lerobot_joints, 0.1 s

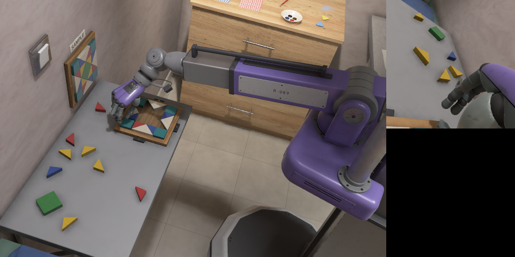R joints -10 79 135 48 -63 -83, 676 251 64, 9 17 -98, 24 95 19, 19, tips 16 33 119, 23 66 122, 6 67 121, -8 31 75, -18 31 67. Torso joints 699. Base. Camera 68 1003 1071, 29 -62 -73, -84 -53 12
{"j1.pos": -10.1, "j2.pos": 79.0, "j3.pos": 135.5, "j4.pos": 48.0, "j5.pos": -62.6, "j6.pos": -83.4, "grip.pos": 20, "thumb_x.pos": 15.8, "thumb_y.pos": 32.8, "thumb_z.pos": 119.1, "index_x.pos": 22.9, "index_y.pos": 66.3, "index_z.pos": 122.0, "middle_x.pos": 6.4, "middle_y.pos": 67.1, "middle_z.pos": 121.3, "ring_x.pos": -8.4, "ring_y.pos": 30.6, "ring_z.pos": 75.5, "little_x.pos": -17.8, "little_y.pos": 31.4, "little_z.pos": 67.3, "t1.pos": 698.8, "forward.pos": 0.0, "left.pos": 0.0, "turn_left.pos": 0.0}

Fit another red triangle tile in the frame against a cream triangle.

{"j1.pos": -12.8, "j2.pos": 79.1, "j3.pos": 142.0, "j4.pos": 46.0, "j5.pos": -56.5, "j6.pos": -77.3, "grip.pos": 35, "thumb_x.pos": 15.4, "thumb_y.pos": 23.2, "thumb_z.pos": 121.3, "index_x.pos": 23.5, "index_y.pos": 72.0, "index_z.pos": 122.7, "middle_x.pos": 6.4, "middle_y.pos": 71.5, "middle_z.pos": 122.5, "ring_x.pos": -8.5, "ring_y.pos": 31.3, "ring_z.pos": 78.5, "little_x.pos": -17.8, "little_y.pos": 32.4, "little_z.pos": 69.3, "t1.pos": 698.8, "forward.pos": -0.2, "left.pos": -0.1, "turn_left.pos": 0.0}
